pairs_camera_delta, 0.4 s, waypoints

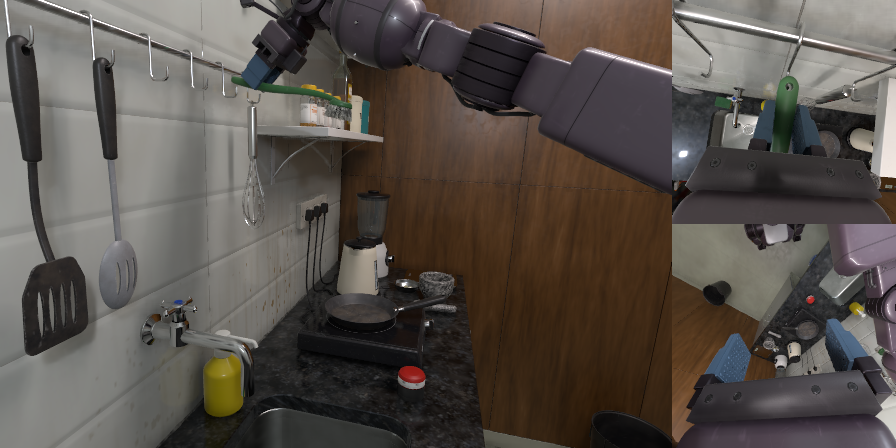R 511 -407 558, -4 98 20, -87 7 -49, 94. L -152 -274 751, -68 66 32, 27 -18 95, 24. Camera 568, 4 -98 -20

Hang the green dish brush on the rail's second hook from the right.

R: position x=+0 y=+0 z=+0 | L: position x=-2 y=+9 z=+2 rotation rx=-0.1 ry=+0.0 rz=-0.1 grip=-24
